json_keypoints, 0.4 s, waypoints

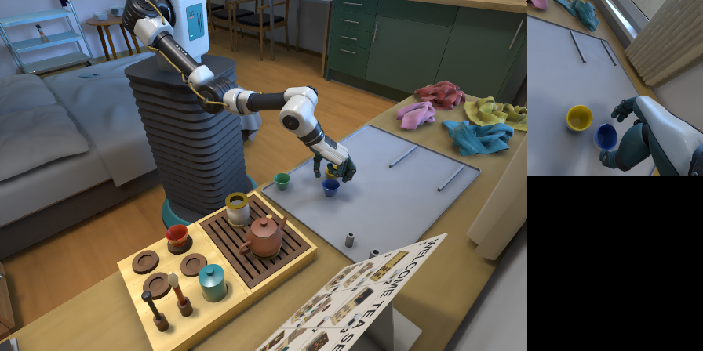R 696 -216 76, 1 -1 -100, 96 29 1, 60, tips 15 10 124, 24 84 125, 6 84 125, -10 40 66, -22 39 60. Base. Camera 870 -885 631, -40 66 -63, 87 49 -4
{"arm": {"points": [694.7, -215.7, 195.8, 657.9, -227.7, 75.4, 734.1, -205.0, 76.1], "thumb": [15.5, 9.6, 124.1], "index": [24.1, 84.0, 125.3], "middle": [6.5, 84.2, 125.4], "ring": [-10.1, 39.9, 65.6], "little": [-21.7, 39.0, 59.9]}, "base": [0.0, 0.0, 0.000]}

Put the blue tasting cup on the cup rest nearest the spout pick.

{"arm": {"points": [701.4, -222.3, 189.4, 663.6, -233.3, 69.2, 739.8, -210.7, 69.5], "index": [24.1, 84.9, 125.3], "ring": [-10.1, 39.9, 65.8], "little": [-21.0, 39.0, 59.2]}, "base": [1.1, -1.3, 0.001]}
